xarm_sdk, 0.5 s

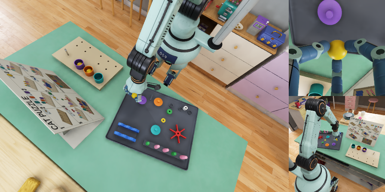R 448 24 100, 0 0 -100, 100 -9 0, 27, tips 0 -21 146, 19 11 146, -19 11 146. Base. Camera 697 154 688, -41 -13 -90, -57 81 14
arm.set_servo_cartesian([448.1, 23.9, 100.4, 179.7, -0.1, 84.7])
arm.set_gripper_position(163)
arm.move_thumb(0.0, -21.1, 146.1)
arm.move_index(19.0, 11.2, 145.9)
arm.move_middle(-18.8, 11.0, 146.2)
base.move(0.0, 0.0, 0.0)

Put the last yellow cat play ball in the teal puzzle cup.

arm.set_servo_cartesian([460.1, -96.7, 101.8, 179.8, 0.4, 84.3])
arm.set_gripper_position(74)
arm.move_thumb(0.0, -12.4, 142.5)
arm.move_index(8.4, 5.0, 141.1)
arm.move_middle(-7.8, 4.1, 141.2)
